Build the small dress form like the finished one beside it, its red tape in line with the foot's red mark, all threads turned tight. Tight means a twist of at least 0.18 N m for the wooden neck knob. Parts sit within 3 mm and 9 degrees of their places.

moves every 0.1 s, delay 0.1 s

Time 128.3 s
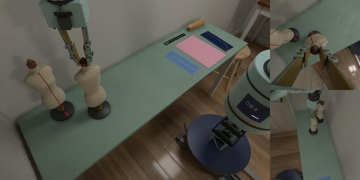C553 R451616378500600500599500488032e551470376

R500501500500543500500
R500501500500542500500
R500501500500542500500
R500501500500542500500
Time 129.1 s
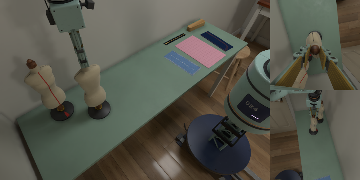C553 R451616378500600500521500402032e551470376

R500501500500542500500
R500501500500543500500
R500501500500542500500
R500500500500542500500
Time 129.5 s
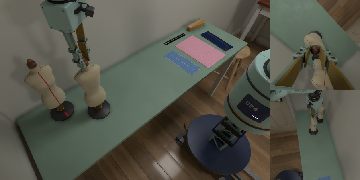C553 R451616378500600500460500408032e551470376

R500500500500542500500
R500500500500542500500
R500500500500543500500
R500500500500543500500
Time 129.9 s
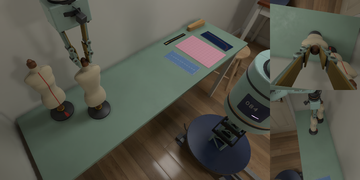C553 R451616378500600500414500449032e551470376

R500500500500542500500
R500500500500542500500
R500500500500542500500
R500500500500542500500
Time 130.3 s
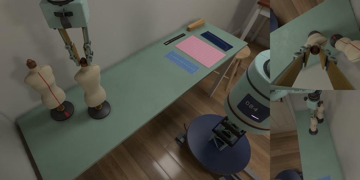C553 R451616378500600500400500509032e551470376

R500500500500542500500
R500500500500542500500
R500500500500543500500
R500500500500542500500
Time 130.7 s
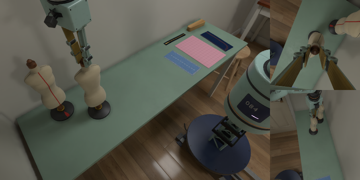C553 R451616378500600500424500565032e551470376

R500500500500542500500
R500500500500541500500
R500500500500529500500
hold
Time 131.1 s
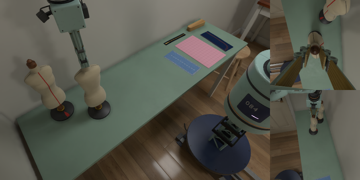C553 R451616378500600500473500596032e551470376

R500500500500502500500
hold
R500500500500500500513
hold
hold
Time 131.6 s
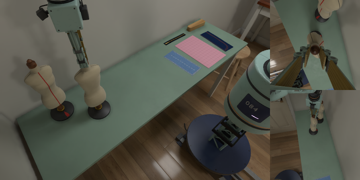C553 R451616378500600500478500598033e551470376

hold
hold
hold
hold
R500500500500494500500
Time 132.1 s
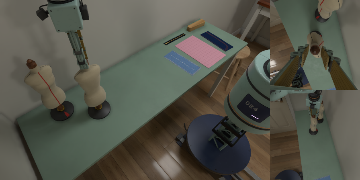C553 R451616378500600500478500598045e551470376

R500500500500485500500
R500500500500474500500
R500500500500464500500
R500500500500459500500
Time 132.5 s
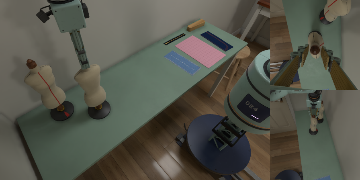C553 R451616378500600500446500584045e551470376

R500500500500458500500
R500500500500458500500
R500500500500458500500
R500500500500458500500
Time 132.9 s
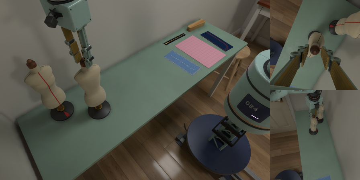C553 R450616378500600500407500537045e551470376

R500500500500458500500
R500500500500458500500
R500500500500458500500
R500500500500458500500
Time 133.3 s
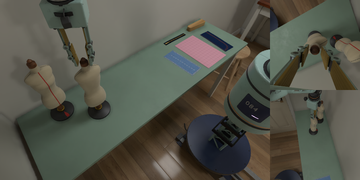C553 R450616378500600500403500476045e551470376

R500500500500458500500
R500500500500457500500
R500500500500457500500
R500500500500458500500
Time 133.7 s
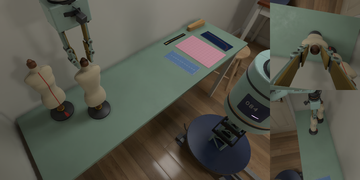C553 R450616378500600500435500424045e551470376

R500500500500458500500
R500500500500458500500
R500500500500458500500
R500500500500469500500
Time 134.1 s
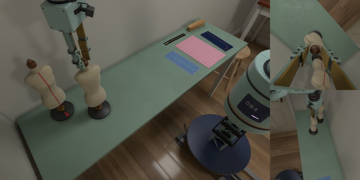C553 R451616378500600500492500400045e551470376

R500500500500485500500
hold
hold
R500500500500501500474
hold
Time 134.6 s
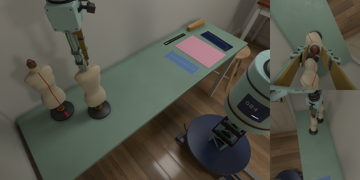C553 R451616378500600500505500400045e551470376

hold
hold
hold
R500501500500505500500
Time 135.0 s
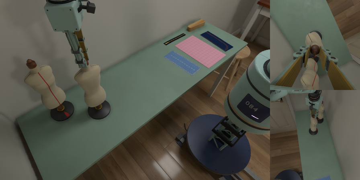C553 R451616378500600500505500400032e551470376

R500502500500512500500
R500503500500523500500
R500503500500534500500
R500503500500540500500
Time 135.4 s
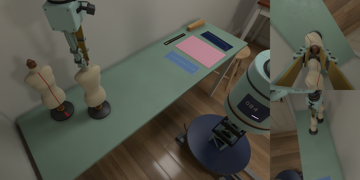C553 R451616378500600500481500402032e551470376

R500503500500542500500
R500503500500542500500
R500503500500542500500
R500503500500542500500
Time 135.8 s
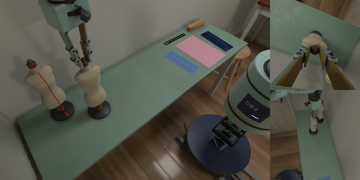C553 R451616378500600500428500430032e551470376

R500503500500542500500
R500503500500542500500
R500503500500542500500
R500503500500542500500
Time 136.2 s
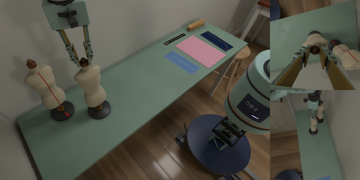C553 R451616378500600500401500484032e551470376

R500503500500542500500
R500503500500542500500
R500503500500542500500
R500503500500542500500
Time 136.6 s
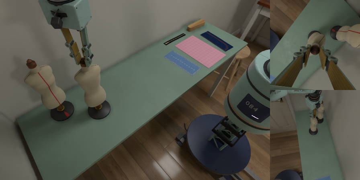C553 R451616378500600500410500543032e551470376

R500503500500543500500
R500503500500543500500
R500503500500543500500
R500502500500535500500
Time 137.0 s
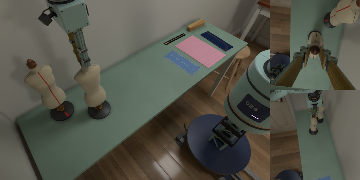C553 R451616378500600500450500586033e551470376

R500502500500520500500
hold
hold
R500501500500500500532
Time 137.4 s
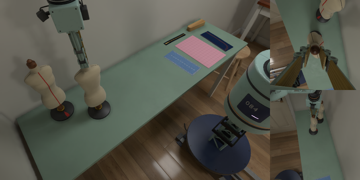C553 R451616378500600500473500596032e551470376

hold
hold
hold
hold
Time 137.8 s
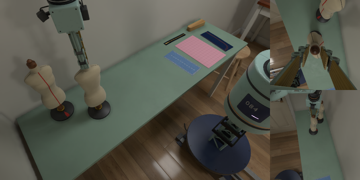C553 R451617378500600500473500596055e551470376

hold
hold
hold
R500499500500493500481
R500498500500483500500
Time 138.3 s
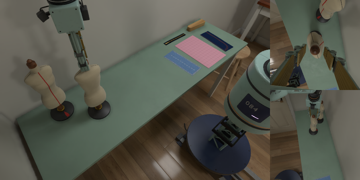C553 R451617378500600500469500595064e551470376

R500498500500472500500
R500499500500463500500
R500500500500458500500
R500500500500458500500
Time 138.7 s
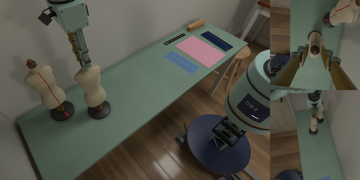C553 R451616378500600500427500569046e551470376

R500500500500458500500
R500500500500458500500
R500500500500458500500
R500500500500457500500
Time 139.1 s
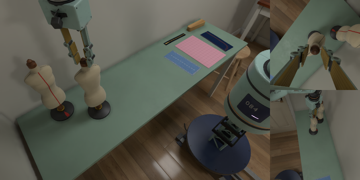C553 R451616378500600500401500514046e551470376

R500500500500458500500
R500500500500472500500
R500500500500489500500
hold
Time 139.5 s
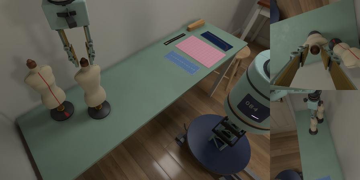C553 R451616378500600500404500473046e551470376

hold
R500500500500500500474
hold
hold
hold
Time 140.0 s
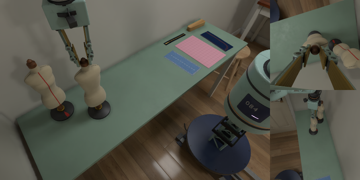C553 R451616378500600500404500473033e551470376

hold
hold
R500500500500502500500
R500502500500508500500
R500502500500515500500
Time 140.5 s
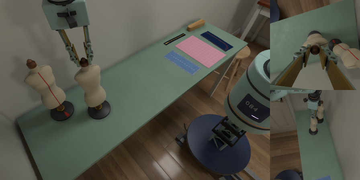C553 R451616378500600500403500475032e551470376

R500503500500522499500
R500502500500527499500
R500502500500530500500
R500502500500528501500
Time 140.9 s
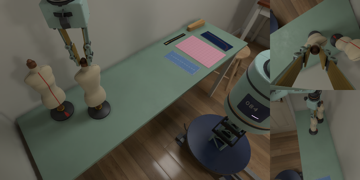C553 R451616378501600500400501506032e551470376

R500500500500499500500
hold
hold
hold
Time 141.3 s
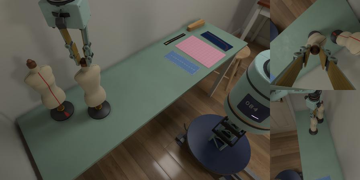C553 R451616378500600500401500511032e551470376

hold
R500500500500499500532
hold
hold
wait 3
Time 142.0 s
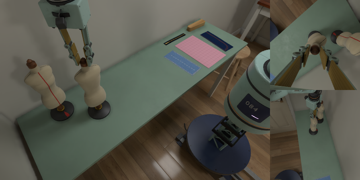C553 R451616378500600500401500510051e551470376

hold
hold
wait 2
R500493500
R500484500
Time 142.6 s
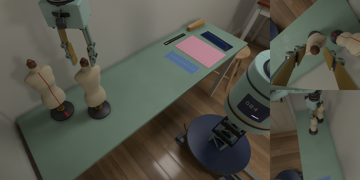C553 R450616378500600500401500510064e551470376

R501472500
R503464500
R513458500
R525457500
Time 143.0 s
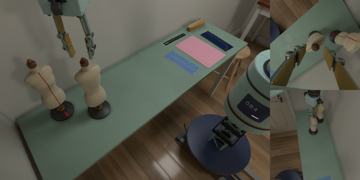C553 R453602378500600500401500510064e558464376

R533464500
R533475500
R526486500
R519491500
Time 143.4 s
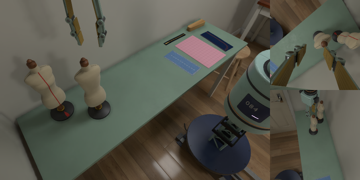C553 R465590378499600500401499510064e572453376

R510496500
hold
hold
hold
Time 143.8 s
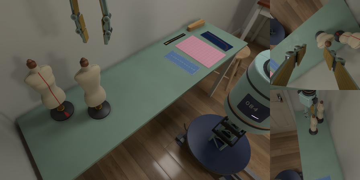C553 R468589378500600500401500510064e574452376

R500500500
hold
hold
hold
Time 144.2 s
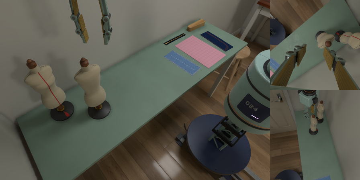C553 R468589378500600500401500510064e573452376

hold
hold
hold
hold
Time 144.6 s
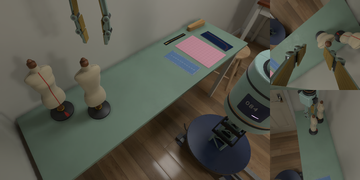C553 R468589378500600500401500510064e573452376

done
